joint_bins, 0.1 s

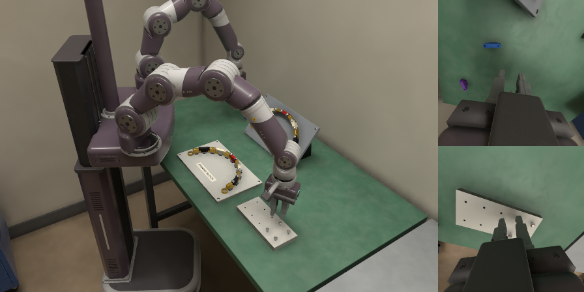R joints 21 41 23 77 0 39 -81, 488 -356 910, -1 1 -100, 86 -51 -1, 22. L joints 16 15 34 102 0 29 -69, 393 285 955, 0 0 -100, -80 -60 0, 26. Torso joints 745. Base. Camera 267 -1169 1753, 4 81 -59, 100 -4 1

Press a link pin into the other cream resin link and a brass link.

129 132 128 125 128 127 127 60 128 128 128 128 128 128 128 71 128 128 128 128
